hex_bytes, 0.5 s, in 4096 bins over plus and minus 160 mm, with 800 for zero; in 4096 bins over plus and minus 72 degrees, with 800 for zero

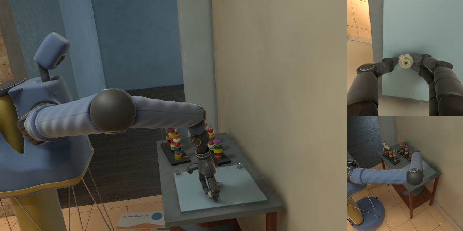R 98 699 1055, 14 99 2, -24 1 97, 31, tips 0 -27 176, 15 26 177, -15 26 178. Base. Camera 736, -3 31 95, 100 9 0

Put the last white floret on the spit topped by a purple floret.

79485B674800800800E5B800800800800800800800800800800800800
